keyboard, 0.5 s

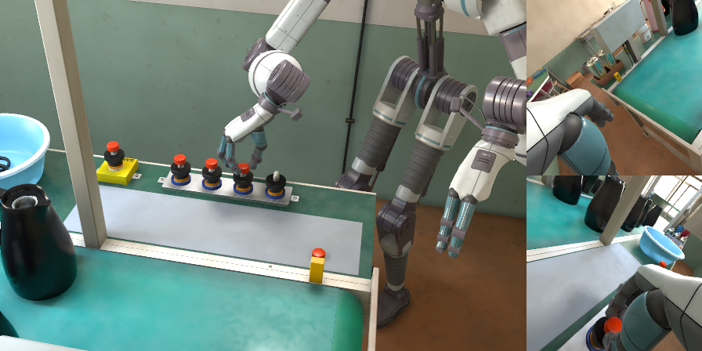R -27 900 1262, 1 100 -1, -98 1 -20, 23, tips 20 34 153, 34 76 155, 8 79 153. L 394 742 860, 0 100 0, 51 0 86, 119, tips 21 14 152, 30 -130 154, 6 -130 154. Base. Camera 992, 2 59 80, 100 -3 0

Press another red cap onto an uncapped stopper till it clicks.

R> f10 x17 thumb 1 17 -5 index -2 -8 -3 middle 0 -8 -3
